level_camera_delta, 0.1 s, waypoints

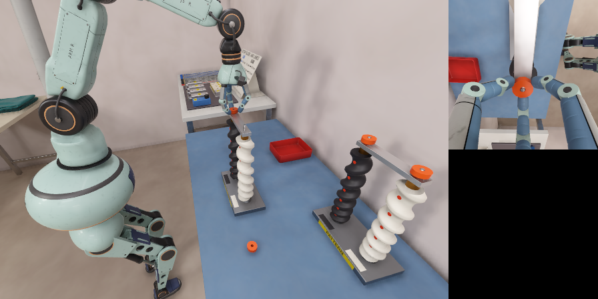R 12 279 670, -1 100 -1, -97 -1 25, 27, tips 0 -23 147, 18 11 148, -18 10 148. Base. Camera 619, -4 56 83, 100 7 0

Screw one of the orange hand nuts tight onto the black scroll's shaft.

R501500500499548499484t500508496i491494495m508496495 B500499500
